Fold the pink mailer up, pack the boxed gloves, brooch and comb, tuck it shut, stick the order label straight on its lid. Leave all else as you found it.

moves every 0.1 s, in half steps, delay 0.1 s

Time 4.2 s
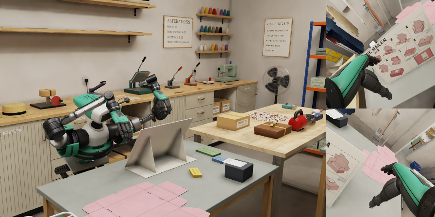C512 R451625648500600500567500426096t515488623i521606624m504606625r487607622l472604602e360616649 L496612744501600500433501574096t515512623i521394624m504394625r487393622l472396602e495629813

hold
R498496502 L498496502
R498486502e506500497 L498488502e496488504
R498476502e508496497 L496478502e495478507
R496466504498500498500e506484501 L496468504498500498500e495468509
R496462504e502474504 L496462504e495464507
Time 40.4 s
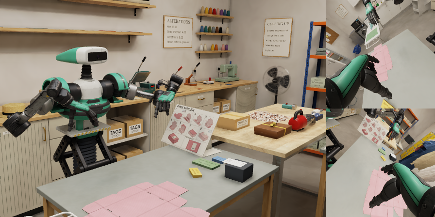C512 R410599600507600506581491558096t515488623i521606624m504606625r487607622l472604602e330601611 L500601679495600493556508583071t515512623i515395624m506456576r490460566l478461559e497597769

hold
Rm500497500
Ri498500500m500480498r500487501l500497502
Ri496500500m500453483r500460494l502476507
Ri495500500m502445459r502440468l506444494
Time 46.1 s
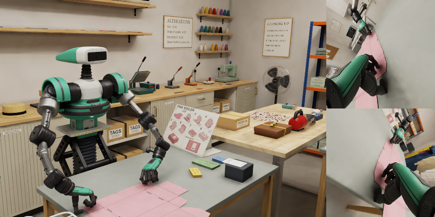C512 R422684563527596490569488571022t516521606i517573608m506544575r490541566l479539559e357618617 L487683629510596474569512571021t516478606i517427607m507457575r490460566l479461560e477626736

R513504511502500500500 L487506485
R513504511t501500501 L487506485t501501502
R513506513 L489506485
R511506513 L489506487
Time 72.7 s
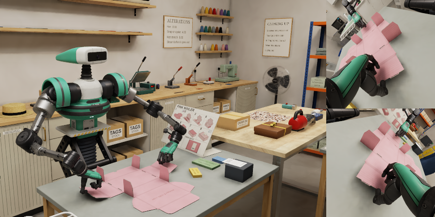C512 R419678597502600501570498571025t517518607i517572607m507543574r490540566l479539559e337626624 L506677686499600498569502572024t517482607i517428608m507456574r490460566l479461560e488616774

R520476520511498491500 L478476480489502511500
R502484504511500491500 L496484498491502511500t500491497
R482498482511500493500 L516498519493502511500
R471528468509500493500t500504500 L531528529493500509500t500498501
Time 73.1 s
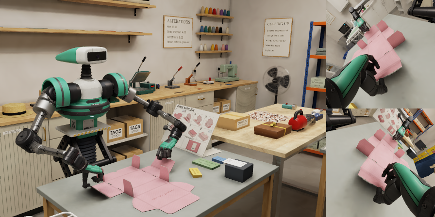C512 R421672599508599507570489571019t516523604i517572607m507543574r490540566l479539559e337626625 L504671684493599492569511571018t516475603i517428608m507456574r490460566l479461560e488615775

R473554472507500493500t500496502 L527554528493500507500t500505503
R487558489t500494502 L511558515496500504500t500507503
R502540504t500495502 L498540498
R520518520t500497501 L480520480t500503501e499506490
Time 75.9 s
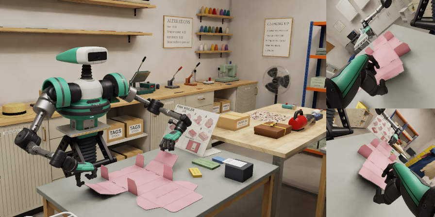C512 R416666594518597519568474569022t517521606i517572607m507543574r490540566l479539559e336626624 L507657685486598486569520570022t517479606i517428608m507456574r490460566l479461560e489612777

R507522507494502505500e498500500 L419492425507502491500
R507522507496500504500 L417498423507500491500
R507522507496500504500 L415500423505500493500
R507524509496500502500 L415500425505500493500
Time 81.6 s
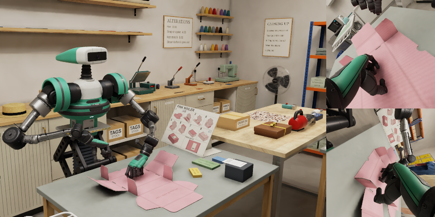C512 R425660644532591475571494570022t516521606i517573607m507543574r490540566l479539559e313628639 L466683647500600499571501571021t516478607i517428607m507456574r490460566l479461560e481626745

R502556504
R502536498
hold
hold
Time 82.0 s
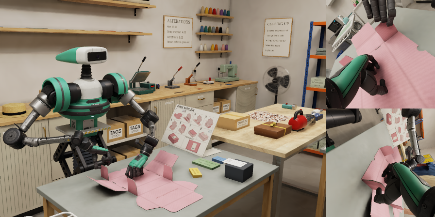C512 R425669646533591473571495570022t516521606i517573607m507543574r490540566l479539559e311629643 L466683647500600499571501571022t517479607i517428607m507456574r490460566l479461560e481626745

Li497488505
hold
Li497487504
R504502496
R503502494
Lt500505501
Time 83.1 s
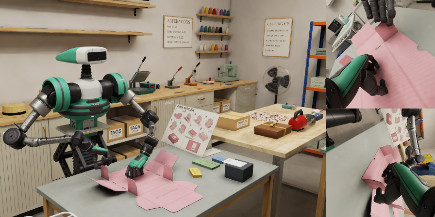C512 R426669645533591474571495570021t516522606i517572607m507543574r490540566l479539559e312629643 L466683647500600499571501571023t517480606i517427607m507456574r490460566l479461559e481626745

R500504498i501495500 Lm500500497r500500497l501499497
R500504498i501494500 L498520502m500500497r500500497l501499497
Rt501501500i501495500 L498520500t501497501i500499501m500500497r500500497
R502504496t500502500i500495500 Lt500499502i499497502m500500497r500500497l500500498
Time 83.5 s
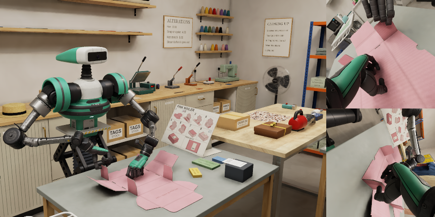C512 R426670646533591474571495570013t517526607i518565608m507543574r490540566l479539559e311629643 L466684648501600499570500571015t516475603i518435604m507456569r490460561l479460555e481626745

Rt500503500i500495500 L498520500t501501503i499495503m500500497l500499498
Rt500504500i500495500 Lt500503503r499499499l499499499
R502502498t500504500i501495500 Li499494503m500500501l500500501
Rt500504500i501494500 Lm500500502r500499502l500500502
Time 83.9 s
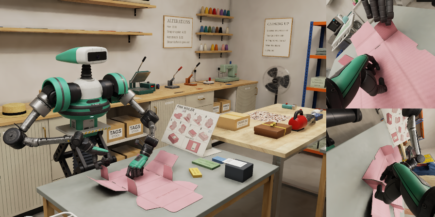C512 R426670645533591474571495570006t517530607i518559608m507543574r490540566l479539559e311629643 L466684647500600499570500571015t516475604i518434604m507456566r490459559l479460553e481626745

Rt500504500i501495500 L498522502t500503502m500500503r500500503l501501503
Rt500504499i500495499 Lm500500503r500500503
Rt500504499 Lm500500503l500500502
Rt500503500 Lr500500502
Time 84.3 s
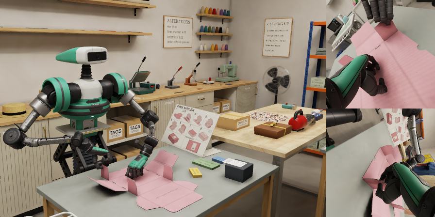C512 R426670645533591474571495570000t517535606i519552608m507543574r490540566l479539559e311629643 L466684647500600499570500571016t516476604i518433604m507456570r490459562l479461556e481626745

R500502498t500499500 Lm500500502l500500501
Rt501501498i501497498m500500499r500500499 Li499494503l500500501
R502502498t501505497i501494497m500500497r500500497l501501498
Rt501507496i501493496m500500497 Lr500500501
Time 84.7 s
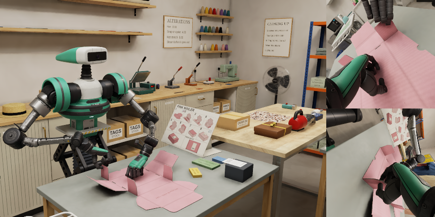C512 R425671645533591474571495570000t518536606i519551607m507543574r490540565l479539559e311629643 L466684647500600499570500571016t516476604i518433605m507456572r490459564l478460558e481626745

Rm500500497r500500497l501500497
Rt501508497i502493497m500500497r500500497l501500498 Ll501501501
R502500496502500502500m500500497l500500498 Lm500500501
R507496491507500507500m500500497r500500497l500500498
R515492485513498515500m500500497l500500498
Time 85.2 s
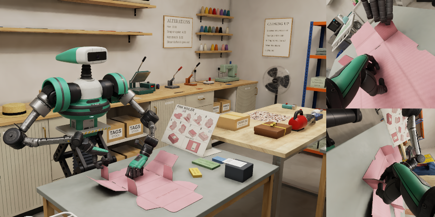C512 R425670645532591475571494570000t518536606i519550608m507543568r490540561l479539555e312629643 L466684647500600499570500571017t516476604i518432605m507456573r490459565l479461559e481626745

R524488476520498520500m500500497r500501497l500501498
R529488467524498526500
R535490463524498526500i501493495m500501497r500501498l500501498
R539494460522500524500
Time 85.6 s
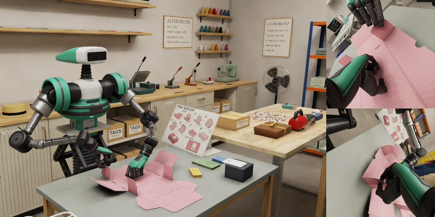C512 R429668642518598489570495571000t518536606i520550608m507544565r490541558l478540553e322632638 L466684647500600499570501571017t516476604i518432605m507456573r490459565l479461559e481626745

R540500458518500518500
R540508456513498513500m500501499r500501499l500501499
R538516456511498511500
R537524461509500509500
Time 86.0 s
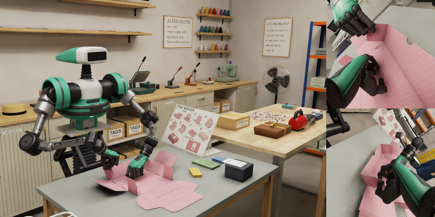C512 R436667635507600501571494571000t519536606i524551608m507545563r490542557l478541551e337634632 L466684647500600499570501571017t516476604i518432605m507456573r490459565l479461559e481626745

R531530465505500506500r499501499
R527534469 L500524504
R522534474
R516532478
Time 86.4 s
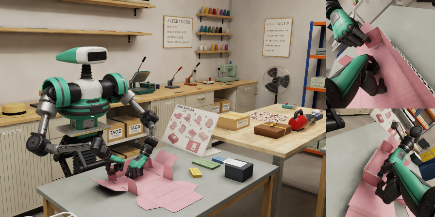C512 R442672629504600505571494570000t519536607i524551607m507545563r490543556l478542551e346634631 L466684647500600499570501571017t516476604i518432605m507456573r490459565l479461559e481626745

R511526485
R507520489
R501510494
R496500498
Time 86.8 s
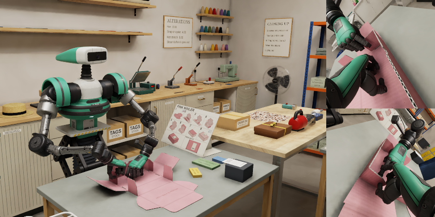C512 R444675627504600505571494570000t519536606i524551607m507545563r490543556l478542551e349634631 L466684647500600499570501571017t516476604i518432605m507456573r490459565l479461559e481626745

R489488507
R481478516
R476476520t501508496i497492495
R476478520
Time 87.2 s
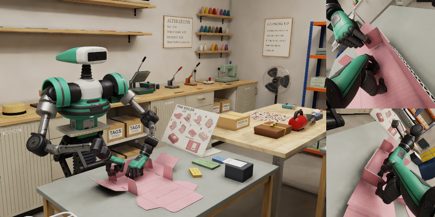C512 R442672629504600504571494570000t519536606i524551608m507545563r490543556l478542551e347634631 L466684647500600499570501571017t516476604i518432605m507456573r490459565l479461559e481626745

R485488511
Ri501493496
hold
hold
R495496507498500498500t501505498i501495497
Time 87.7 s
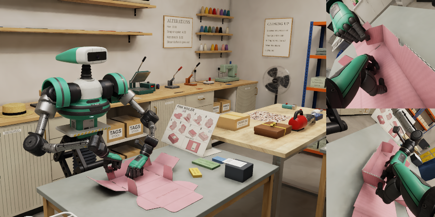C512 R439669632504600504571494570000t519537606i519551608m507545562r490543556l478542551e343634631 L466684647500600499570501571017t516476604i518432605m507456573r490459565l479461559e481626745

R489492513496500496500t500501499i500499499
R487492513496500496500t500499500i500501500
R496496502495500494500t500498500
R526496472489500489500t500498500i500502500
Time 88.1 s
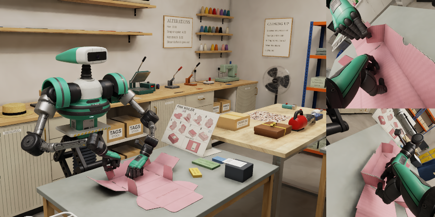C512 R437668634506600501571495571000t519536606i519552608m507545562r490543556l478542551e339634631 L466684647500600499570501571017t516476604i518432605m507456573r490459565l479461559e481626745

R557496443482502484500t500497500i500503500
R574496429480502480500t500494500i499508500m500499502r500499502l500499501
R576496427478502478500t499489500i498514499m500498506r500499504l500498504
R574496425478502478500t498491501i498513499m500498507l501497504
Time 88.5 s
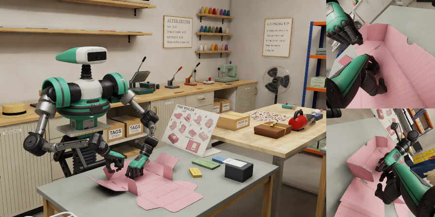C512 R446667625517598491571495571003t519532606i519556608m507545563r490542556l478541551e344633630 L466684647500600499570501571017t516476604i518432605m507456573r490459565l479461559e481626745

R572498425480502480500m499499507r500499506l501499505
R566504432491500491500t499500500m499500505
R559510440505500506500m500501504r500499505l501500503
R550516449518498520500r500500502
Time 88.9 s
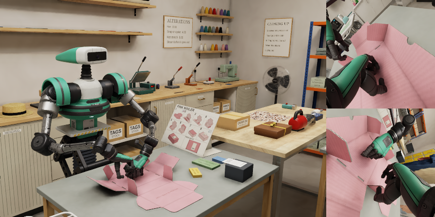C512 R461666609528594479571495571017t517524607i517569607m506543572r490541563l478539557e356632628 L466684647500600499570501571017t516476604i518432605m507456573r490459565l479461559e481626745

R540520458527498528500r500500502l500500502
R526512476520500520500
Rl500500501
hold
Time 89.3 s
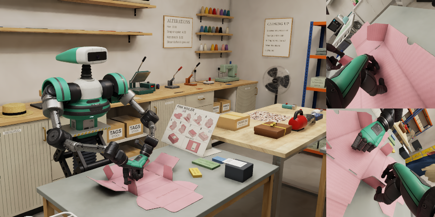C512 R469669602514599494571494571017t517525606i517569607m507544574r490540566l478539559e376623626 L466684647500600499570501571017t516476604i518432605m507456573r490459565l479461559e481626745

R498502496 L500522504
R502504496500500500500t500502500i500498500
Rt501505500i501495500
hold
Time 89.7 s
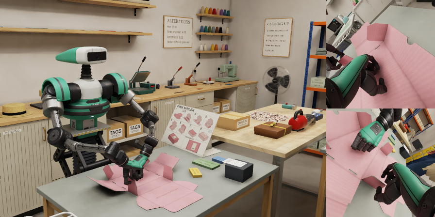C512 R469670602513599494571495570016t517525606i517568607m507544574r490540566l478539560e376623626 L466684647500600499570501571017t516476604i518432605m507456573r490459565l479461559e481626745

R502504498i500495500
Rt500502500i500495500
R502504498i501495500
R502504500t500502500i501495500
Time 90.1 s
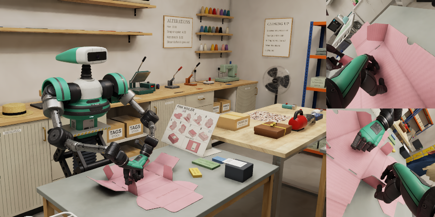C512 R469670602513599494571495571008t518530606i518562608m507544574r490540566l478539560e376623626 L466684647500600499570501571017t516476604i518432605m507456573r490459565l479461559e481626745

Rt500503500i501495500
R502504498t500504500i500495500
R502504498t500504500i500495500
Rt500504500i500495500
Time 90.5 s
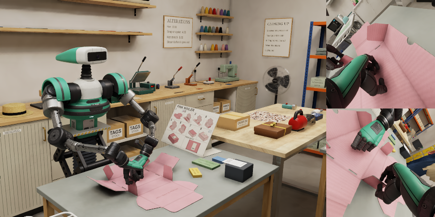C512 R469670602513599494571495571002t518533606i519556608m507544574r490540566l478539560e376623626 L466684647500600499570501571017t516476604i518432605m507456573r490459565l479461559e481626745

Rt500503500
Rt500499500i500500499
Rt500501498i500498498m500500499r500500499l501500499
Rt501505497i501495497m500500497r500500497l501500497
R500502498t501507496i501494496
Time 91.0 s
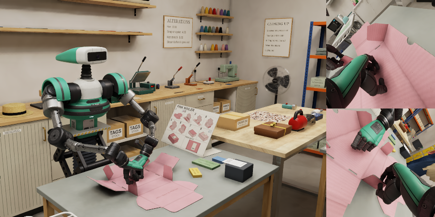C512 R469671602513599494571495571000t518536606i519552607m507544573r490540565l479539559e376623626 L466684647500600499570501571017t516476604i518432605m507456573r490459565l479461559e481626745

R500504498m500500497r500500497l501500497
Rt501507497i502493497m500500497r500500497
Rm500500497l501501498
Rm500500497r500500497l500500498
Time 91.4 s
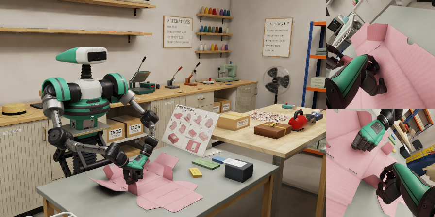C512 R469671602514599494571495570000t518536606i523551608m507544569r490540561l479539555e376623626 L466684647500600499570501571017t516476604i518432605m507456573r490459565l479461559e481626745

Ri496493495m500500497l500500498
R496502502498498498500m500500497r500501497l500500498
R493498507491498493500
R487494511485500485500m500500497r500501498l500501498
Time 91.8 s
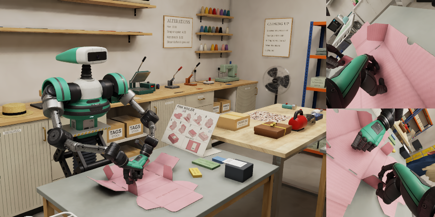C512 R469670602515599493570495571000t517536606i523551608m507544565r490541558l479540553e375623626 L466684647500600499571501571017t516476604i518432605m507456573r490459565l479461559e481626745

R482490518480502480500
R476490524478502478500
R472492529480500480500t502508496i498492494m500501499r500501499l500501499
R469494531482500482500
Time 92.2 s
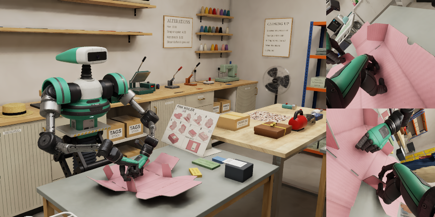C512 R465668605528593478571495570000t517536606i523551608m507544563r490541557l478540551e363630627 L466684647500600499571501571017t516476604i518432605m507456573r490459565l479461559e481626745

R467498533484500481500
R467502535487500485500t504507497r499501499l500501500
R467508535489500489500e444518525
R469514533493500493500
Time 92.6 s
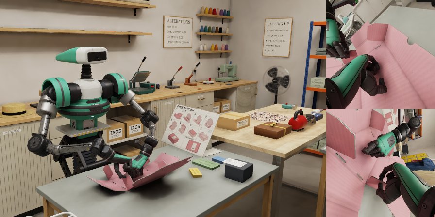C512 R459667611539586468571495571000t518537606i521550608m507545562r490542556l478542551e348634631 L466684647500600499571501571017t516476604i518432605m507456573r490459565l479461559e481626745

R471518531
R472522529
R474528526
R478528524
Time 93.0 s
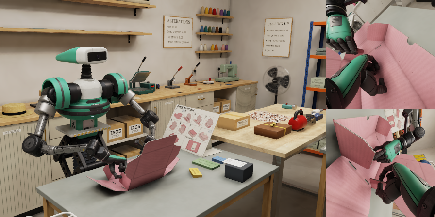C512 R453671617541584466571495571000t519537606i521550608m507545562r489543556l478542551e339636635 L466684647500600499571501571017t516476604i518432605m507456573r490459565l479461559e481626745

R484526518
R489520513
R493516509
R496510504
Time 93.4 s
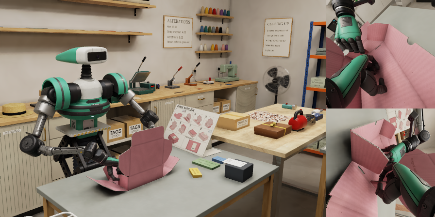C512 R450675620541584466571495571000t519536606i521550608m507545562r489543556l478542551e335637638 L466684647500600499571501571017t516476604i518432605m507456573r490459565l479461559e481626745

hold
hold
L502474502
L503444508502502502500
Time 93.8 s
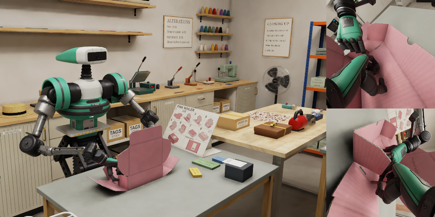C512 R450676621541584466571495571000t519536606i521550607m507545561r489543556l478542551e335637638 L466684648500600499571500571017t516476604i518431605m507456573r490459565l479461559e481626745

L507418511497502506500t500502501m500500501r500500501l500500501
L506418526493502511500
L509430529491500513500
L506466518495500509500
